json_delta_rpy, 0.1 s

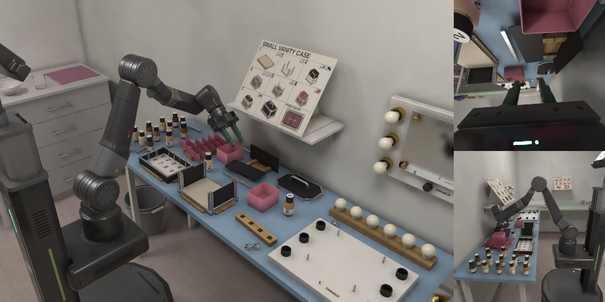R 609 -134 141, -1 -77 -64, 100 -1 0, 39. Base. Camera -386 -1127 908, 60 63 -50, 73 -69 0

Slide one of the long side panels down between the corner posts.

{"arm": {"position": {"x": 2.0, "y": -8.1, "z": -16.2}, "rotation": {"roll": 2.6, "pitch": -0.1, "yaw": 1.7}, "grip": 0.72}}
